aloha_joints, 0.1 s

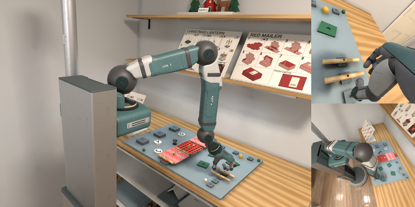R joints 38 64 115 -36 9, 454 -283 945, 7 7 -100, 70 -71 0, 17, tips 17 24 106, 17 70 107, 6 43 74. Torso joints 905. Base. Camera -484 -718 1582, 68 66 -30, 71 -70 5
[0.665, 1.114, 2.002, -0.630, 0.161, 0.18, 0.017, 0.024, 0.106, 0.017, 0.070, 0.107, 0.006, 0.043, 0.074, 0.905, 0.000, 0.000, 0.000]

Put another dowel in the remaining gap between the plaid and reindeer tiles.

[0.649, 1.151, 1.973, -0.637, 0.159, 0.18, 0.017, 0.024, 0.106, 0.017, 0.071, 0.108, 0.007, 0.043, 0.074, 0.905, 0.000, 0.000, 0.000]
